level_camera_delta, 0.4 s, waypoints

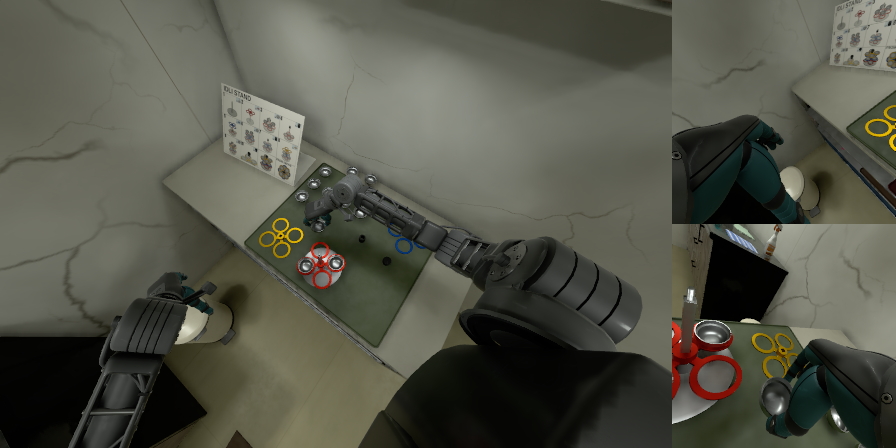R -70 749 381, -2 100 0, -100 -2 -6, 32, tips 15 13 125, 14 77 125, 7 44 64, -10 42 57. L -346 566 95, 0 100 0, 76 0 -65, 96, tips 15 12 123, 21 -106 124, 4 -106 125, -13 -107 122. Base. Camera 1672, 0 89 45, 100 0 0

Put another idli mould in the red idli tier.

R507492424499492500485t501517498i502483497m500501498r500500499 L500500500 B500500500
